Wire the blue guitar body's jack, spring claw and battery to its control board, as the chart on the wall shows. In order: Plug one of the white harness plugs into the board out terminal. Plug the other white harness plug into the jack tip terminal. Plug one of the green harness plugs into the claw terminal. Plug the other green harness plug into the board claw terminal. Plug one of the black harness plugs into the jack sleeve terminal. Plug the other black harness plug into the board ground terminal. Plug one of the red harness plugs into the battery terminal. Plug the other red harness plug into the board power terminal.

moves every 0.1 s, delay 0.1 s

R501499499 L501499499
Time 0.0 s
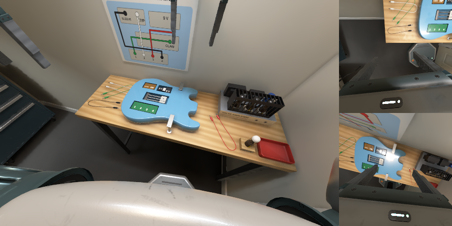C554 R520552367500600500599500489128e588498317 L384555333500600500599500489128e349498256

B499504499
B495513495
B491525490
L497500497 B487537485
B484547482
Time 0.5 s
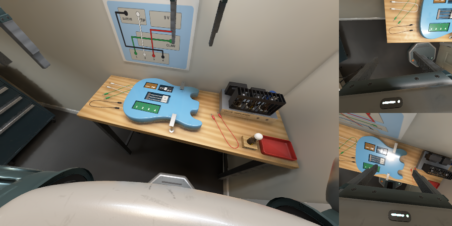C554 R519552366500600500599500489128e586498317 L384554333500600500599500489128e348498256

B482554480
B481557479
B481557479
B483553479
B485547481
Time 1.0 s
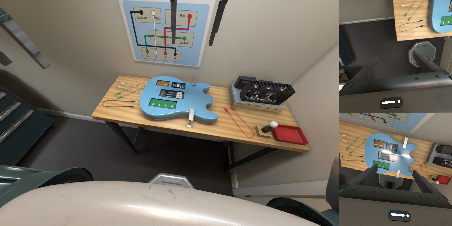C554 R520552367500600500599500489128e589498317 L384555334500600500599500489128e350498257

B487538485
B490528490
B495516494
hold
hold
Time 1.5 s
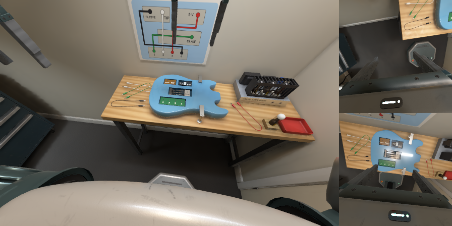C554 R521552367500600500599500488128e590498317 L385555334500600500599500489128e351498257

R503500499
hold
hold
hold
hold
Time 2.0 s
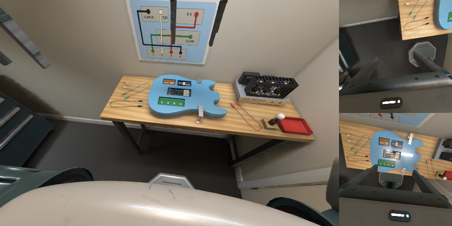C554 R520552367500600500599500489128e588498317 L384555333500600500599500489128e349499256

hold
hold
hold
hold
hold
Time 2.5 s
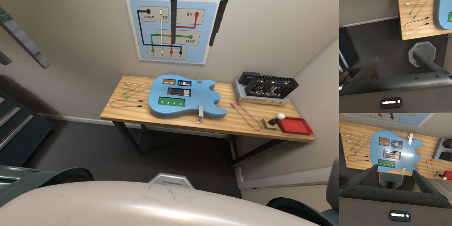C554 R520552367500600500599500489128e588498317 L384555333500600500599500489128e349498256

hold
hold
L500499498500499500500
L498500497500497499500
L496502496501496499500
L495503496501495499500
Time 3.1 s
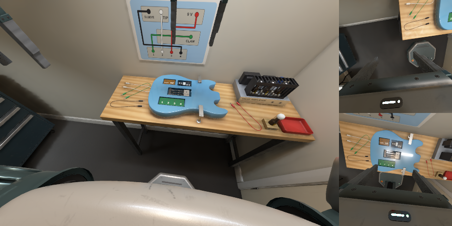C554 R520552367500600500599500489128e588498317 L383555333501600500600499491128e349499256

L494504495501494498500
L493505494500492498500
L493507494500491497500
L492508494501490497500
L492510494501490497500
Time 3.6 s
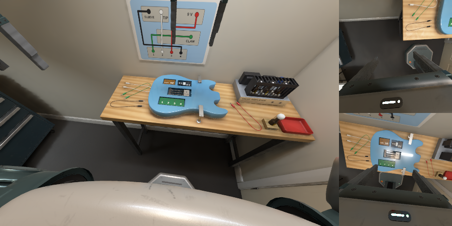C554 R520552367500600500599500489128e588498317 L381557332504600501600496501128e345505253

L492512493500489497500
L492513493500488496500
L493515494500487495500
L494516495500487495500
L496518496499486495500e490527497
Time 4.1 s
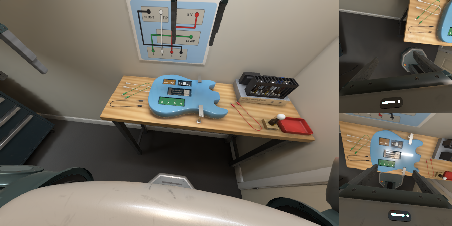C554 R520552367500600500599500489128e588498317 L377563330510599503598490518128e341514249

L498519497499486495500e490530499
L500521498498486494500e490533501
L502522500498486494500e491533503
L505523501498487494500e492534506
L508523503498487494500e493536509
